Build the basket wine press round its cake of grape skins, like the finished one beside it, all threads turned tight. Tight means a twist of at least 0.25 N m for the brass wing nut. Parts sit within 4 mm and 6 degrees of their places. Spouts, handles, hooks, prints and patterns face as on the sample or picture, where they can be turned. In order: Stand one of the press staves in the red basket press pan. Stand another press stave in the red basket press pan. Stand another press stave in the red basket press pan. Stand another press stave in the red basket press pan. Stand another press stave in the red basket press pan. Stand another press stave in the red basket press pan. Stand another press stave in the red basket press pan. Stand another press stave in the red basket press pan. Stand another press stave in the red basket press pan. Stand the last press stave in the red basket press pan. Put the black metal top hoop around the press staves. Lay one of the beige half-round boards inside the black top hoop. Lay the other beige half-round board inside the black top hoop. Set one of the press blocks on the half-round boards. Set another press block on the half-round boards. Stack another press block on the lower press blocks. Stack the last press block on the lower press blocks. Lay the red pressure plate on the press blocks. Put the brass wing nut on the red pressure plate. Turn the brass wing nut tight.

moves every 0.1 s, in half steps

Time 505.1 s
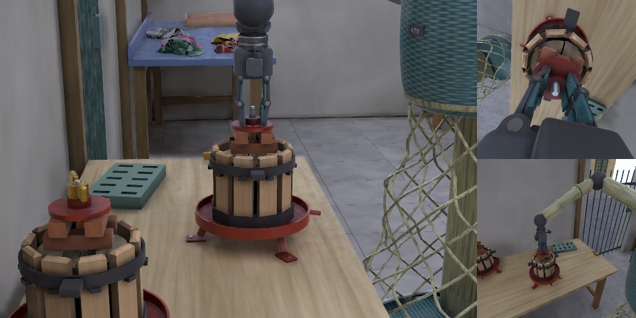C516 R509579623500600500400500494033e505466730

hold
hold
hold
hold
R502500501500500500517
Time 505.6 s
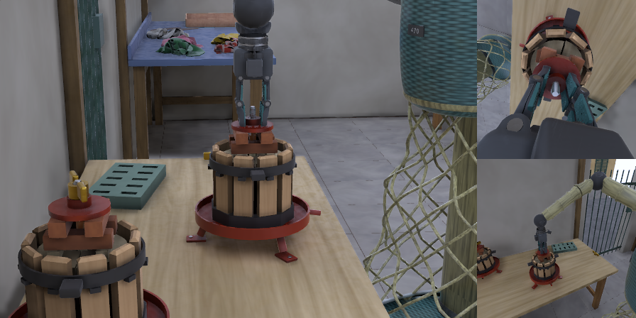C516 R509579623500600500400500494033e505466730

hold
hold
hold
R500488500
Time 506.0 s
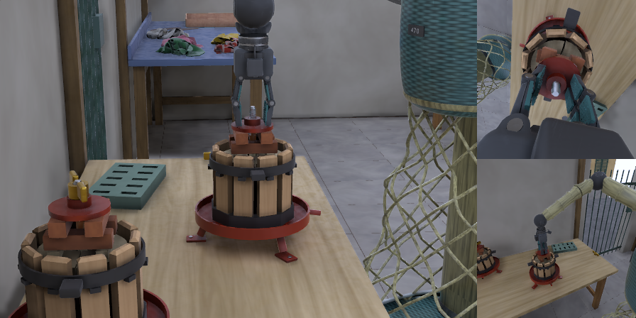C516 R509579623500600500400500494050e505466730

R500468500e500490510
R499456512500496500500e498484523
R497458529500492500500
R492474553500488500500
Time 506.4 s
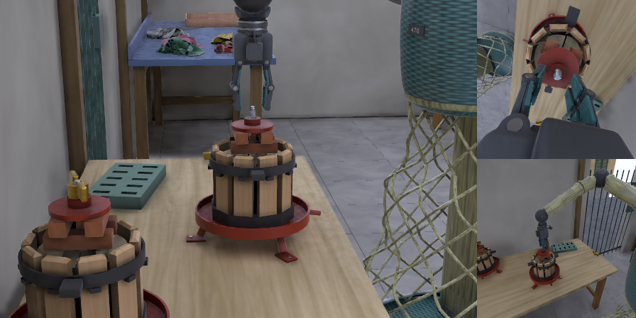C516 R508571627499600500401499490050e505463735

R487496581500484500500e483492576
R485516602501480498500e478502594
R481532614501474498500e477510599
R482540617500470500500e480516601
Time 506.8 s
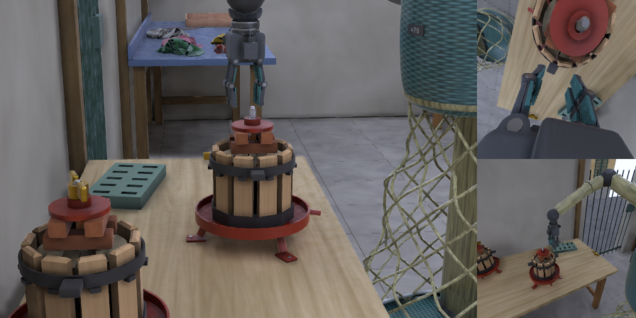C516 R504575649500600500404500473050e501462754

R484546613500468500500e482522602
R484546613503466500500e485526602
R481548614503464500500e490526598
R482548612500462500500e495526597
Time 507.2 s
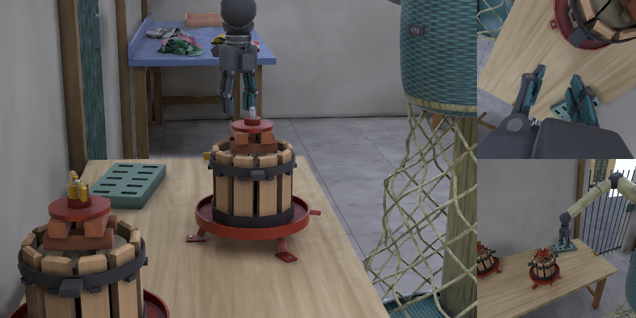C516 R500586674500600500414500448050e498467777

R483546611500460500500e499528602
R482544612502460501500e503532600
R482546612502460501500e509530599
R482546612503460500500e513532600
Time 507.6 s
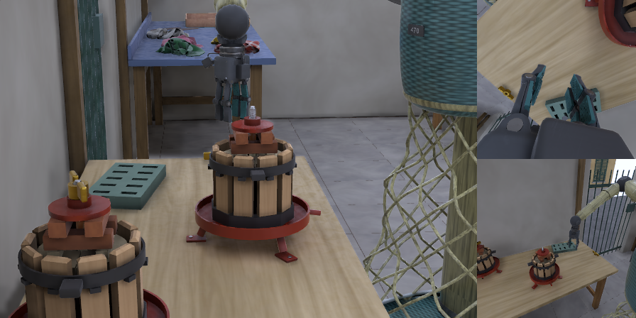C516 R497596698500600499434499425050e498474799

R484546613503460500500e518534600
R482546612500460500500e524530598
R482546612500460500500e529532598
R482546612502460501500e533536599
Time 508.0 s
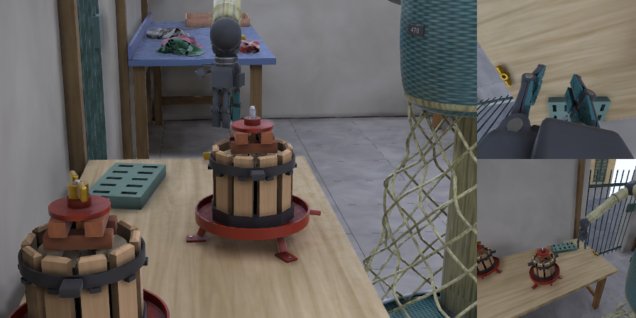C516 R492606723500600499459499409050e503481821

R484546613502462501500e538536595
R484546613502464501500e542534590
R484546613502466501500e546536588
R485548612502468501500e550538586
